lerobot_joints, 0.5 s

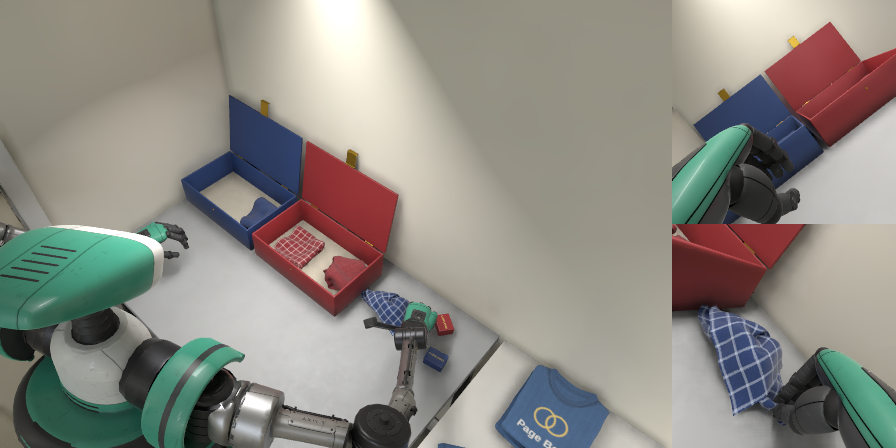R joints 81 79 -98 92 69 -17 20, 562 -423 18, 19 3 -98, 97 13 19, 0, tips 13 41 125, 17 51 126, 4 48 126, -12 47 122, -27 49 109. L joints -3 105 -26 133 -58 -24 143, 449 234 107, 47 -28 -84, -75 37 -55, 20, tips 15 -29 124, 21 -64 126, 4 -65 125, -13 -65 122, -28 -66 109. Torso joints 226. Base. Camera -188 -598 1205, 61 32 -73, 46 -89 -1
{"right_j1.pos": 80.8, "right_j2.pos": 78.7, "right_j3.pos": -98.3, "right_j4.pos": 91.7, "right_j5.pos": 69.5, "right_j6.pos": -17.4, "right_j7.pos": 20.1, "right_grip.pos": 0, "right_thumb_x.pos": 12.6, "right_thumb_y.pos": 40.6, "right_thumb_z.pos": 124.7, "right_index_x.pos": 17.1, "right_index_y.pos": 51.1, "right_index_z.pos": 125.6, "right_middle_x.pos": 3.5, "right_middle_y.pos": 47.9, "right_middle_z.pos": 125.7, "right_ring_x.pos": -12.5, "right_ring_y.pos": 47.2, "right_ring_z.pos": 122.0, "right_little_x.pos": -27.2, "right_little_y.pos": 48.6, "right_little_z.pos": 108.7, "left_j1.pos": -2.7, "left_j2.pos": 104.8, "left_j3.pos": -26.3, "left_j4.pos": 133.4, "left_j5.pos": -57.6, "left_j6.pos": -23.8, "left_j7.pos": 142.5, "left_grip.pos": 21, "left_thumb_x.pos": 14.9, "left_thumb_y.pos": -29.2, "left_thumb_z.pos": 124.1, "left_index_x.pos": 21.0, "left_index_y.pos": -64.1, "left_index_z.pos": 125.6, "left_middle_x.pos": 4.0, "left_middle_y.pos": -64.7, "left_middle_z.pos": 125.3, "left_ring_x.pos": -12.6, "left_ring_y.pos": -64.6, "left_ring_z.pos": 121.6, "left_little_x.pos": -27.7, "left_little_y.pos": -66.4, "left_little_z.pos": 109.2, "t1.pos": 225.7, "forward.pos": 0.0, "left.pos": 0.0, "turn_left.pos": 0.0}

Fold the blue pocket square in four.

{"right_j1.pos": 81.8, "right_j2.pos": 81.4, "right_j3.pos": -97.2, "right_j4.pos": 95.2, "right_j5.pos": 69.2, "right_j6.pos": -19.7, "right_j7.pos": 20.3, "right_grip.pos": 0, "right_thumb_x.pos": 17.9, "right_thumb_y.pos": 66.1, "right_thumb_z.pos": 114.1, "right_index_x.pos": 19.8, "right_index_y.pos": 35.7, "right_index_z.pos": 119.9, "right_middle_x.pos": 4.8, "right_middle_y.pos": 41.0, "right_middle_z.pos": 122.3, "right_ring_x.pos": -12.4, "right_ring_y.pos": 47.9, "right_ring_z.pos": 121.9, "right_little_x.pos": -27.1, "right_little_y.pos": 48.5, "right_little_z.pos": 108.8, "left_j1.pos": -2.7, "left_j2.pos": 104.8, "left_j3.pos": -26.4, "left_j4.pos": 133.4, "left_j5.pos": -57.6, "left_j6.pos": -23.8, "left_j7.pos": 142.6, "left_grip.pos": 22, "left_thumb_x.pos": 14.9, "left_thumb_y.pos": -28.8, "left_thumb_z.pos": 124.8, "left_index_x.pos": 21.1, "left_index_y.pos": -64.0, "left_index_z.pos": 125.6, "left_middle_x.pos": 4.1, "left_middle_y.pos": -65.2, "left_middle_z.pos": 124.6, "left_ring_x.pos": -12.6, "left_ring_y.pos": -64.6, "left_ring_z.pos": 121.5, "left_little_x.pos": -27.6, "left_little_y.pos": -66.4, "left_little_z.pos": 109.2, "t1.pos": 225.7, "forward.pos": 0.0, "left.pos": 0.0, "turn_left.pos": 0.0}
